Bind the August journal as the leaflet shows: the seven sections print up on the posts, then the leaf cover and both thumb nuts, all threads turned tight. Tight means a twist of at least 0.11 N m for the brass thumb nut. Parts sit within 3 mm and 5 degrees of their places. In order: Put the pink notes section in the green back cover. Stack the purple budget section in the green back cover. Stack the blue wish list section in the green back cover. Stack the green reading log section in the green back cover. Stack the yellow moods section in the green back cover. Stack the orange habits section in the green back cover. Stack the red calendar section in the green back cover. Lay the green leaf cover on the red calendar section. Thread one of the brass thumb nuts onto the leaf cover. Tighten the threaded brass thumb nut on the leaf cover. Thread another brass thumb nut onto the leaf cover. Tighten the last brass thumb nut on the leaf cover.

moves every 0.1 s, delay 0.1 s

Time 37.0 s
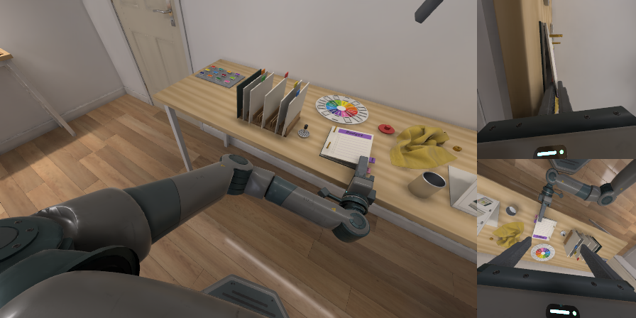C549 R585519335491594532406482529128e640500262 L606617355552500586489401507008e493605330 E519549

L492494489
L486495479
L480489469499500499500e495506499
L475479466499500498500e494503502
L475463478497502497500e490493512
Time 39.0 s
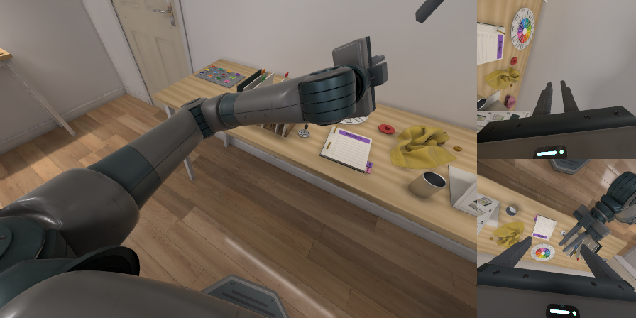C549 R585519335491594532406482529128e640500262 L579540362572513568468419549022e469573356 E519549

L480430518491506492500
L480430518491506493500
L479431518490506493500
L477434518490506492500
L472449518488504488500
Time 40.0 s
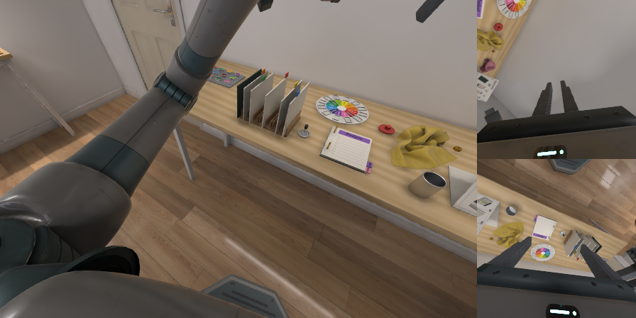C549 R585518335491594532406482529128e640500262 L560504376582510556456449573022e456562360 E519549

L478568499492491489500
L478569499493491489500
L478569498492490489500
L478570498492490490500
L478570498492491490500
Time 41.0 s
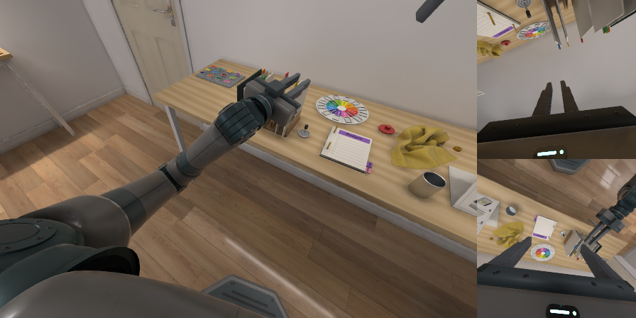C549 R585518335491594532406482529128e640500262 L542561377567501575427483566022e441623333 E519549

L481565502493491490500
L486558506494492492500
L497540513496494494500
L506523518
L508509515499499499500
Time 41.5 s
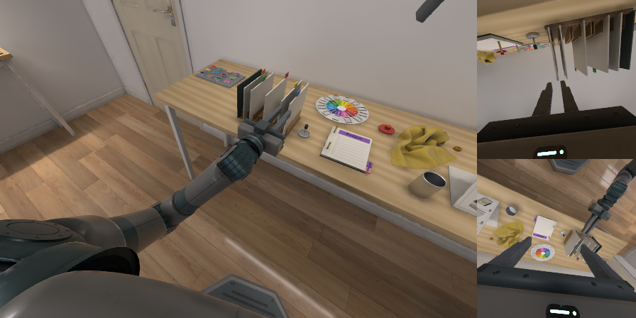C549 R585518335491594532406482529128e640500262 L536584378558500581419498558022e435641309 E519549

hold
hold
hold
hold
hold
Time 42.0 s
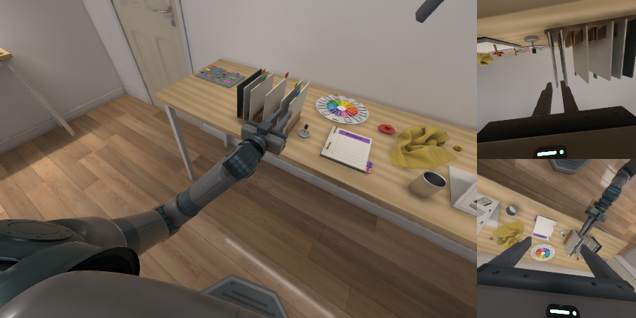C549 R585518335491594532406482529128e640500262 L538588383557500582418500557022e437641309 E519549

hold
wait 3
L505499507
L510499514
L515498522e512492514
L517498525e513490516
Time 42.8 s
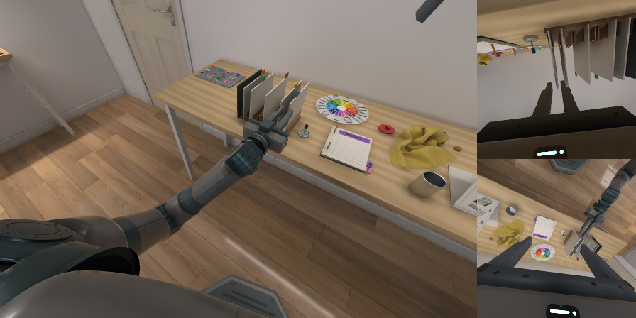C549 R585518335492594532406482529128e640500262 L540588386557501582418500557022e438641310 E519549

L516498523e513491515
L513498520e511492512
L508499513e507495508
Le504497504
hold
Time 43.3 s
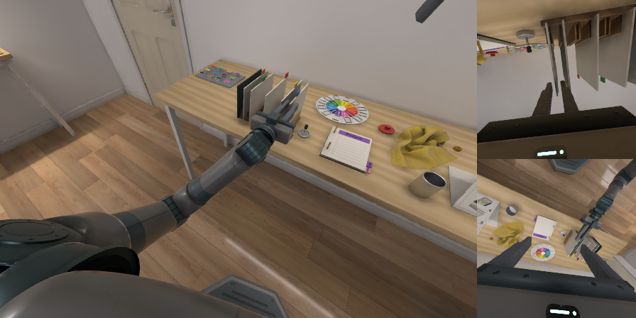C549 R585519335491594532406482529128e640500262 L546588394557500582418500557022e443638315 E519549

hold
hold
L499498499501500499478
hold
L499499499
L499499499500500500500
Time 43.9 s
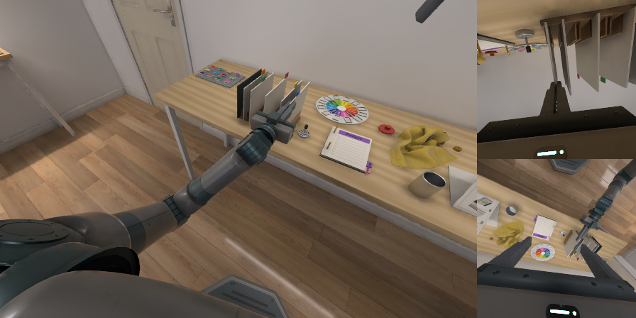C549 R585519335491594532406482529128e640500262 L546588394557500582418500557003e443638315 E519549

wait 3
L499485499
L499470498
L498453497e512479529
L500446493501500501500e514474533
L509456477504502507500e516477527
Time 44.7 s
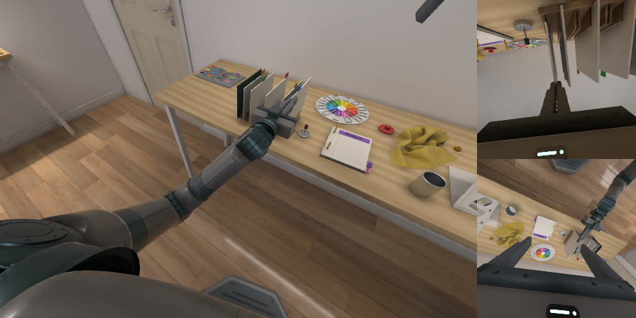C549 R585519335491594532406482529128e640500262 L546581394557500582418500557003e445635319 E519549

L519473459508503513500e518484517
L528491445511504518500
L531500438512505520500
L533504436512505521500
L533506436512505521500
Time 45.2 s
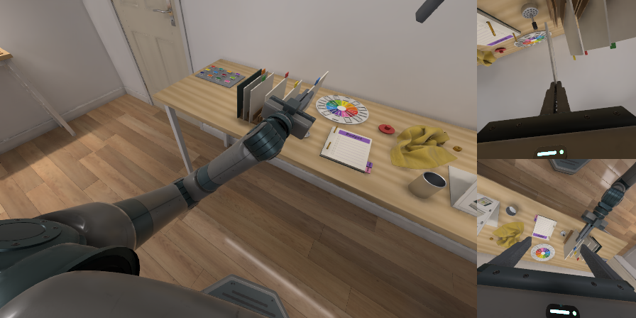C549 R585518335492594532406482529128e640500262 L554571379559502580421480559003e453628326 E519549

L533506436512505521500e534491502
L533506436512506522500
L533507436512506522500
L533507437512505522500
L533508441513505521500
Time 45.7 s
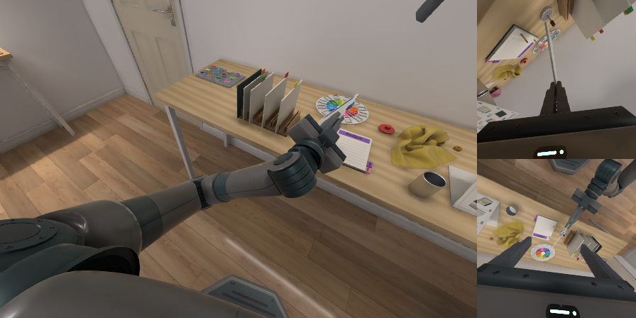C549 R585518335491594532406482529128e640500262 L568574353563508577437448557003e468625326 E519549

L533509448513504521500e543483496
L534513460514503521500
L534516474515501521500
L535520490516500520500
L535524505517499518500
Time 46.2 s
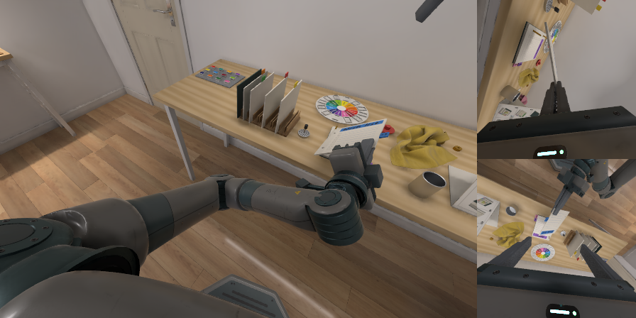C549 R585518335491594532406482529128e640500262 L582579333563513576459422547003e485619324 E519549

L536527521518497517500e509483510
L536530534519496516500e506483512
L536532543519495515500e506482512
L535533547519495514500
L529534542516496512500
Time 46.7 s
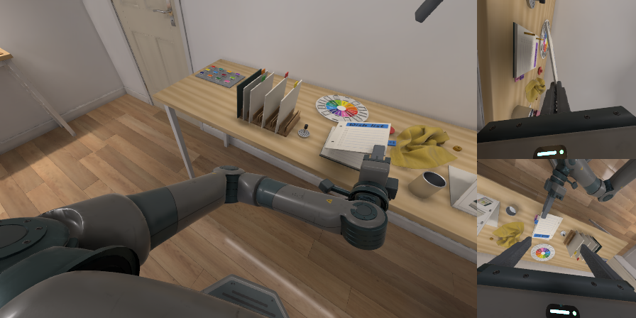C549 R585518335492594532406482529128e640500262 L597590342557507582479405523003e490612327 E519549

L522535533513497510500
L513535521
L506532511
L501522504
hold
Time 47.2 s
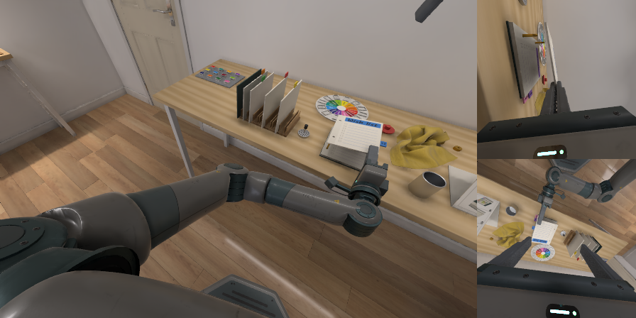C549 R585519335492594532406482529128e640500262 L606604354552500585491401506003e492611327 E519549

hold
L499500499501500500500
hold
L499499499
hold
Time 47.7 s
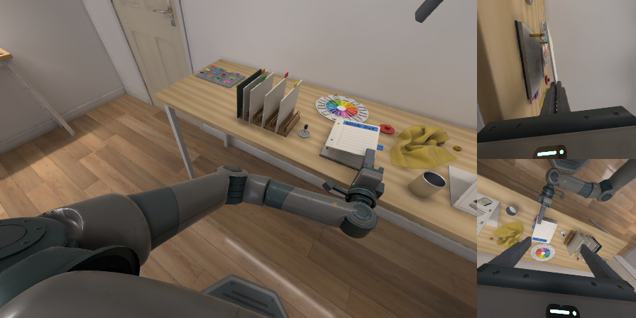C549 R585518335491594532406482529128e640500262 L606608355553500585491401505003e491613326 E519549

L498500499
L498502499
L498504499
L498505499e499499501
L498505499
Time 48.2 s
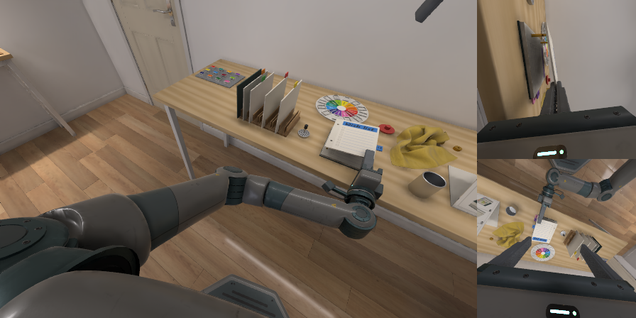C549 R585518335491594532406482529128e640500262 L606609354553500585491401505003e491613326 E519549

L499503499
hold
L500500500
L500499501
L499499501
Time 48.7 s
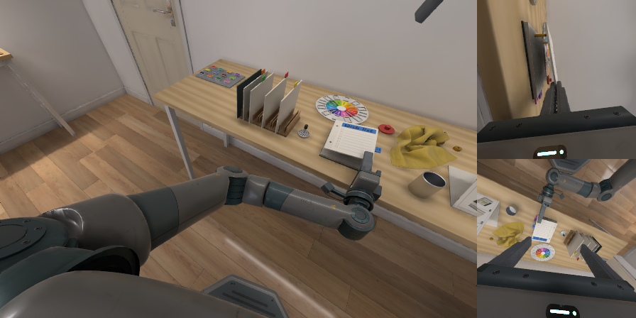C549 R585519335491594532406482529128e640500262 L606610354552500585491401505003e491613326 E519549

L498498501500501500500
L497498500
hold
L498499499
L498499498
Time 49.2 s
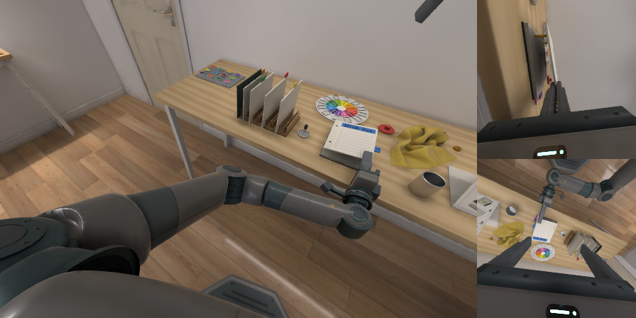C549 R585519335491594532406482529128e640500262 L606610355553500585491401506003e490613326 E519549

L499499497
L500499497
L501500498
L501501500
L500502501
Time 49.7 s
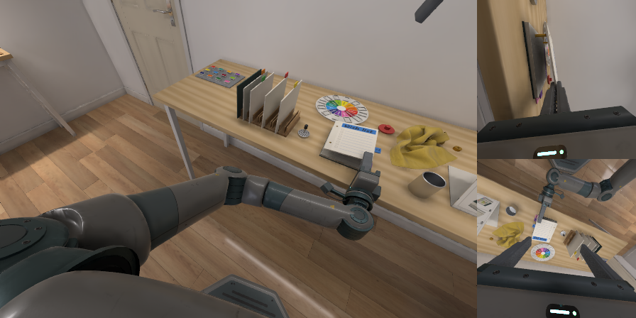C549 R585519335491594532406482529128e640500262 L606611354553500585491401505003e491613326 E519549

L499503501500500500500
L498503501
L498502500
L497501499
hold
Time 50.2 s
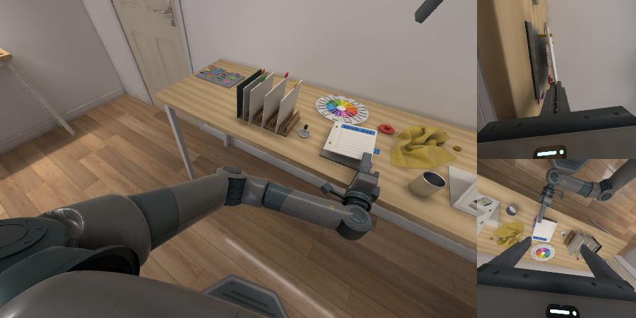C549 R585519335491594532406482529128e640500262 L606612355553500585491401505003e490614325 E519549

L498500499
L499499499
L500500499
hold
L499502500
L499503500
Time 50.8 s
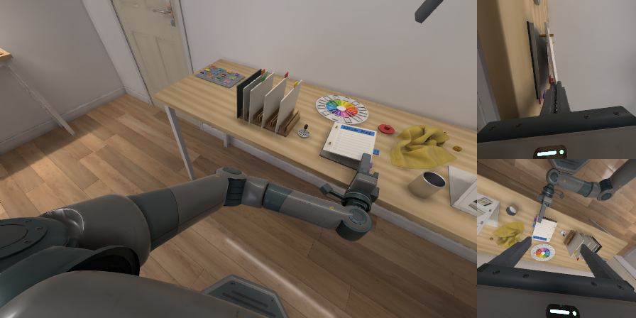C549 R585519335491594532406482529128e640500262 L606613354553500585491401506003e490614325 E519549

L499505500
L499505499
L499505499
L499505499
L498506499
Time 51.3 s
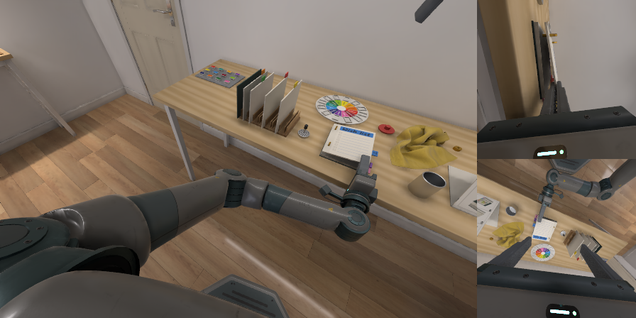C549 R585519335491594532406482529128e640500262 L606615354553500585491401506003e490615324 E519549

L498505499
hold
hold
hold
L499496500499500498500
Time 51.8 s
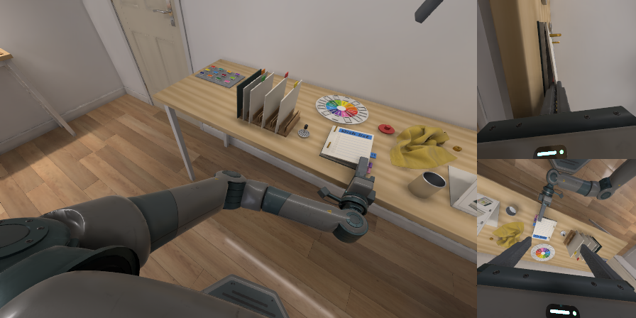C549 R585519335491594532406482529128e640500262 L606617354553500585491401506003e490616324 E519549

L499493500497500496519
L498491500497500495500
L497492498497500495500
L492496490498500496500
L486495480e494506498
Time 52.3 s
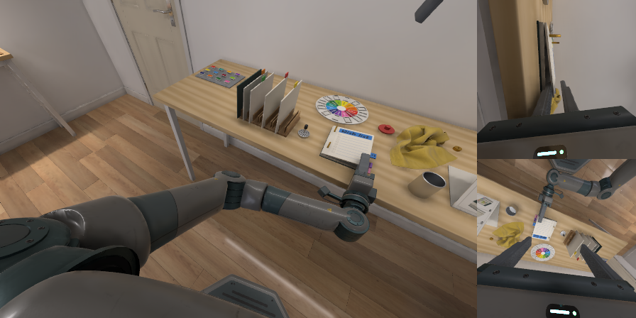C549 R585519335491594532406482529128e640500262 L606615354553501585486401509022e490616324 E519549

L479490469e492507499
L474481465499501499500
L471466475498503497500
L470452489496506495500e476492521
L469442503494508493500e471484530
